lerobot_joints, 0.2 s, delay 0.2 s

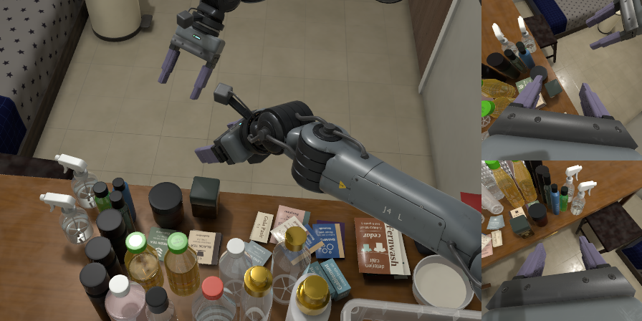R joints -2 -11 18 84 -60 -51 145, 453 -87 198, 37 60 -71, 91 -37 16, 66. L joints -17 33 -34 117 -8 -40 -161, 349 92 246, 54 -41 -74, -62 -79 -2, 73. Torso joints 664. Base. Camera 268 685 1000, 4 -59 -80, -100 -9 1
{"right_j1.pos": -2.0, "right_j2.pos": -11.2, "right_j3.pos": 18.1, "right_j4.pos": 83.6, "right_j5.pos": -59.7, "right_j6.pos": -50.6, "right_j7.pos": 144.9, "right_grip.pos": 70, "left_j1.pos": -17.4, "left_j2.pos": 33.1, "left_j3.pos": -34.3, "left_j4.pos": 116.6, "left_j5.pos": -8.5, "left_j6.pos": -39.8, "left_j7.pos": -160.5, "left_grip.pos": 78, "t1.pos": 663.6, "forward.pos": 0.0, "left.pos": 0.0, "turn_left.pos": 0.0}

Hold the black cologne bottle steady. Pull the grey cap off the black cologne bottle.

{"right_j1.pos": -8.0, "right_j2.pos": -11.1, "right_j3.pos": 19.1, "right_j4.pos": 75.3, "right_j5.pos": -60.8, "right_j6.pos": -29.2, "right_j7.pos": 143.0, "right_grip.pos": 70, "left_j1.pos": -13.2, "left_j2.pos": 31.4, "left_j3.pos": -41.7, "left_j4.pos": 111.1, "left_j5.pos": 2.3, "left_j6.pos": -34.7, "left_j7.pos": -161.3, "left_grip.pos": 78, "t1.pos": 664.0, "forward.pos": 0.0, "left.pos": 0.0, "turn_left.pos": 0.0}
